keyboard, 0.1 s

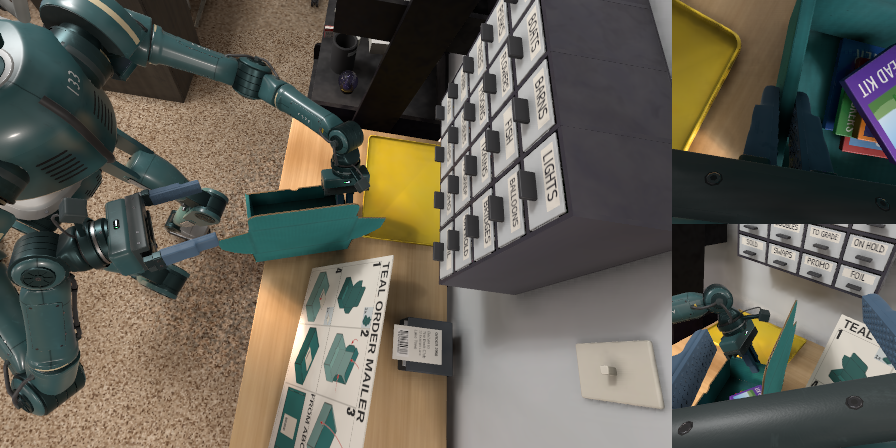R -152 513 203, 92 7 40, 39 -36 -85, 110. L 110 848 355, 9 87 -48, -98 0 -18, 9. Base. Camera 917, 10 93 35, 99 -10 0

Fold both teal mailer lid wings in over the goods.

L> a4 r1 w11 q3 x8
